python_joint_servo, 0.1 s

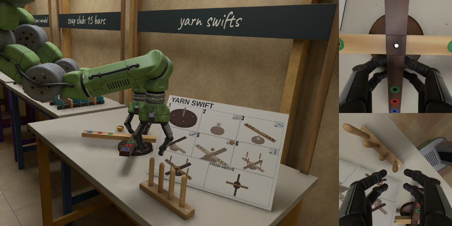R joints 26 -25 67 66 128 137 -44, 417 -360 140, 0 -1 -100, -84 55 -1, 37, tips 18 -26 146, 18 27 147, -18 26 147, -18 -26 147. L joints -22 26 8 60 147 117 127, 533 -13 52, -7 -10 -99, -81 58 0, 29, tips 19 22 145, 18 -23 146, -18 -23 146, -18 23 146. Torso joints 822. Base. Camera 43 -1011 470, 53 81 -27, 85 -53 7
right.servo_j([0.447, -0.436, 1.166, 1.147, 2.239, 2.384, -0.767])
right.gripper.move(0.037)
right.move_thumb(0.018, -0.026, 0.146)
right.move_index(0.018, 0.027, 0.147)
right.move_middle(-0.018, 0.026, 0.147)
right.move_ring(-0.018, -0.026, 0.147)
left.servo_j([-0.378, 0.446, 0.144, 1.051, 2.570, 2.048, 2.223])
left.gripper.move(0.029)
left.move_thumb(0.019, 0.022, 0.145)
left.move_index(0.018, -0.023, 0.146)
left.move_middle(-0.018, -0.023, 0.146)
left.move_ring(-0.018, 0.023, 0.146)
torso.move(0.822)
base.move(0.000, 0.000, 0.000)

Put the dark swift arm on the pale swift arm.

right.servo_j([0.448, -0.438, 1.166, 1.148, 2.239, 2.383, -0.767])
right.move_index(0.018, 0.026, 0.147)
right.move_ring(-0.018, -0.027, 0.147)
left.servo_j([-0.402, 0.427, 0.157, 1.074, 2.521, 2.052, 2.241])
left.gripper.move(0.014)
left.move_thumb(0.019, -0.008, 0.130)
left.move_index(0.017, 0.019, 0.123)
left.move_middle(-0.019, 0.019, 0.123)
left.move_ring(-0.019, -0.019, 0.123)
